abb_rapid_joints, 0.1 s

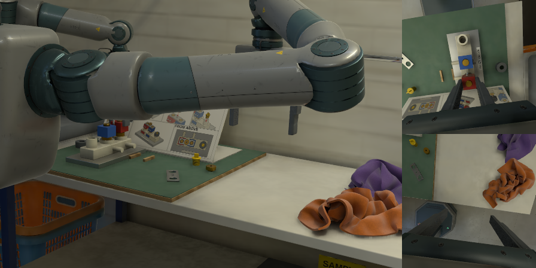R joints 116 78 -91 124 -72 107 -131, 417 -434 220, 0 0 -100, 0 -100 0, 128. L joints 106 27 -108 90 -76 80 60, 652 133 110, 0 0 -100, 0 100 0, 38. Torso joints 546. Base. Camera -775 -967 495, 84 49 -23, 51 -86 4
T_ROB_R: MoveAbsJ [115.5,78.1,-90.7,124.0,-71.6,106.9,-131.2], vmax, fine, tool0;
T_ROB_R: g_MoveTo 128.0;
T_ROB_L: MoveAbsJ [106.0,27.0,-107.5,90.2,-75.5,80.1,59.8], vmax, fine, tool0;
T_ROB_L: g_MoveTo 37.6;
Set_torso [545.8];
Set_base [0.0,0.0,0.0];

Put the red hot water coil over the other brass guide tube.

T_ROB_L: MoveAbsJ [105.7,27.0,-107.6,90.2,-75.8,79.8,59.8], vmax, fine, tool0;
T_ROB_L: g_MoveTo 0.3;
Set_base [0.1,0.0,0.0];
